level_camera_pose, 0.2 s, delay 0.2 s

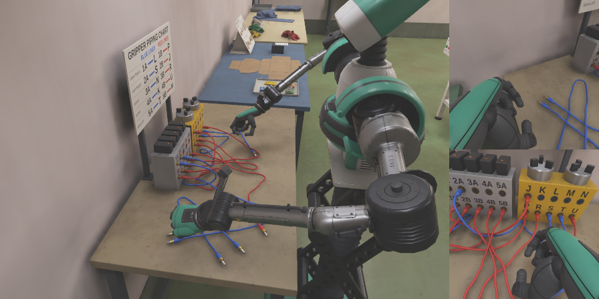R 72 711 1252, -14 87 -48, -91 8 40, 12, tips 18 28 106, 18 67 108, 6 44 74, -10 40 66, -21 39 60. L -84 638 656, 10 87 49, 98 1 -21, 13, tips 18 -27 106, 17 -67 108, 6 -43 74, -10 -40 66, -22 -39 59. Base. Camera 818, 0 53 85, 100 0 0
R518678563486587452409508540012t500500500i500500500m500500500r500500500l500500500 L479659414510587549598501479013t500500500i500500500m500500500r500500500l500500500 B500500500

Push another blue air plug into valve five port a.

R523680566495587450402505519012m500500499
